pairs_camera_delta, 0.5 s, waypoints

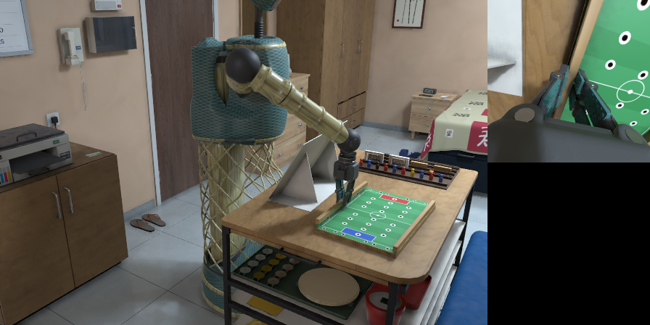R 382 137 1652, 1 94 34, 79 21 -58, 13. Base. Camera 749, -1 -94 -34

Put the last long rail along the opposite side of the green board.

position x=+1 y=+11 z=+4 grip=-13 | base forward=+0 left=+0 turn_left=+0.0
